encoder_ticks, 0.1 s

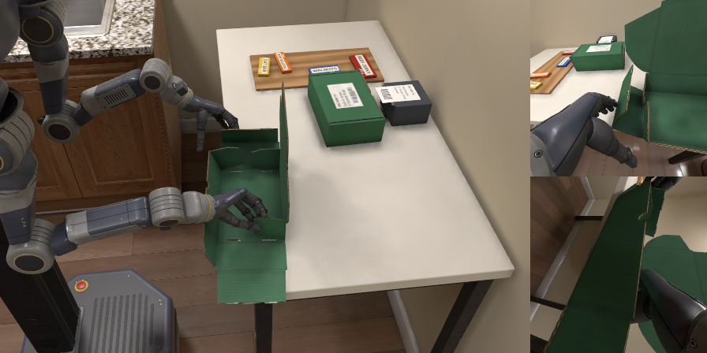R joints 8 -2 -9 104 24 -45 -90, 528 -160 40, 71 -30 -63, 42 91 4, 0, tips 9 40 124, 21 51 125, 4 53 124, -13 55 122, -29 50 110. L joints 3 -2 -9 116 4 -70 40, 459 122 63, 17 -47 -87, -92 -39 3, 96, tips 15 8 124, 21 -104 125, 4 -102 125, -12 -102 121, -27 -98 106. Torso joints 655. Base. Camera 456 -930 973, 9 70 -71, 99 -12 0
2142,2028,1946,3227,2326,1538,1026,0,9,40,124,21,51,125,4,53,124,-13,55,122,-29,50,110,2086,2027,1944,3372,2092,1250,2499,96,15,8,124,21,-104,125,4,-102,125,-12,-102,121,-27,-98,106,655,0,0,2048

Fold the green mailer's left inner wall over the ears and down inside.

2143,2031,1947,3219,2327,1533,1028,0,18,70,110,20,33,116,5,45,120,-13,51,121,-28,51,110,2041,2012,1895,3381,1971,1264,2640,95,14,8,124,21,-102,125,4,-101,126,-13,-103,121,-28,-101,104,655,0,0,2048
